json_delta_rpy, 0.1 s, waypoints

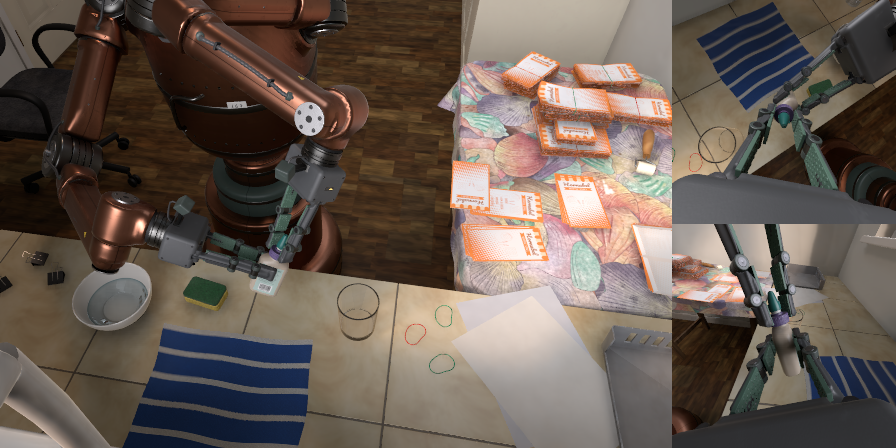R 613 224 163, -3 93 -37, 93 17 34, 29. L 593 255 204, 38 -34 -86, -71 -70 -4, 31. Camera 1136 456 925, -64 -12 -76, -17 99 -1

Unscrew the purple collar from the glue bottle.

{"right": {"position": {"x": -0.1, "y": -0.7, "z": 0.6}, "rotation": {"roll": 0.4, "pitch": 0.7, "yaw": -0.6}, "grip": 0.17}, "left": {"position": {"x": -0.2, "y": 1.5, "z": 1.3}, "rotation": {"roll": -10.6, "pitch": 18.7, "yaw": 36.0}, "grip": 0.16}}
